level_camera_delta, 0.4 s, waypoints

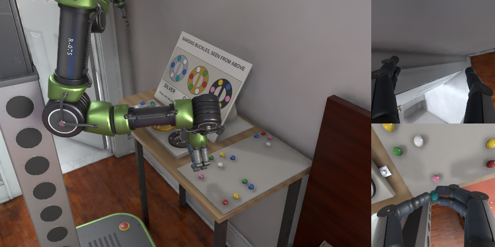R 25 694 848, 0 100 -1, 34 -1 -94, 8, tips 0 -13 129, 12 12 130, -12 13 132. L -303 490 1813, 9 66 75, 16 73 -66, 126, tips 0 75 145, 12 -74 147, -12 -74 147. Base. Camera 749, 0 54 84, 100 1 0

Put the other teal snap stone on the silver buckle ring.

R434499658501461500492t500502500i500498499m500496498 L501500500500500500500 B500500500
